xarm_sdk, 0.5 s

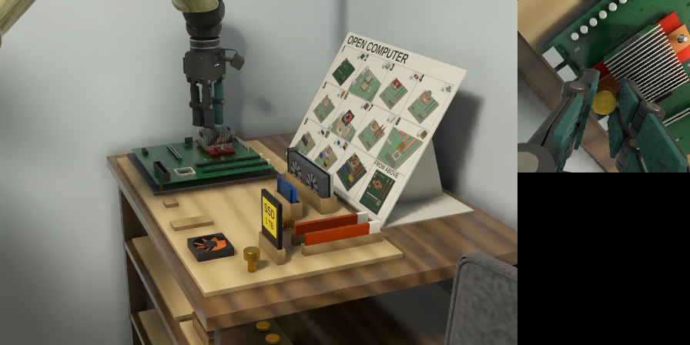R 894 38 94, 0 0 -100, -98 -18 0, 21. Camera -215 -1077 544, 71 62 -35, 66 -76 -1
arm.set_servo_cartesian([893.6, 37.8, 94.1, -179.9, -0.1, -79.5])
arm.set_gripper_position(162)

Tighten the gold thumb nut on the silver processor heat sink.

arm.set_servo_cartesian([893.8, 37.4, 93.8, -180.0, -0.5, -90.8])
arm.set_gripper_position(0)
